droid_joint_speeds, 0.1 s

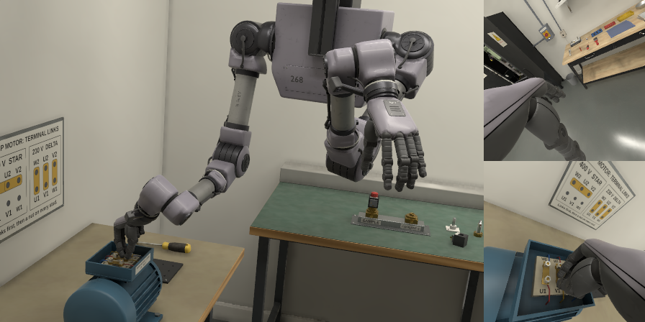R joints 4 2 79 -33 -96 109, 383 -393 215, 0 0 -100, -33 -95 0, 0, tips 15 40 124, 21 56 125, 5 54 125, -12 43 55, -28 40 50. L joints 42 -13 102 -36 -110 20, 564 263 599, 0 0 -100, -80 -61 0, 96, tips 15 12 123, 26 -105 124, 5 -106 125, -16 -106 122, -40 -102 103. Torso joints 719. Base. Camera 1638 436 883, -89 -37 -26, -40 91 7

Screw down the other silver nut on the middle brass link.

[0.34, 0.10, -0.36, 0.55, -0.61, 1.12, 1.00, -0.009, -0.058, 0.027, -0.001, 0.033, 0.009, 0.000, 0.033, 0.018, 0.000, 0.000, 0.000, 0.000, 0.000, 0.000, -0.01, 0.00, 0.01, 0.00, 0.00, 0.00, 0.00, 0.000, 0.000, 0.000, 0.000, 0.000, 0.000, 0.000, 0.000, 0.000, 0.000, 0.000, 0.000, 0.000, 0.000, 0.000, 0.000, 0.000, 0.000, 0.00]
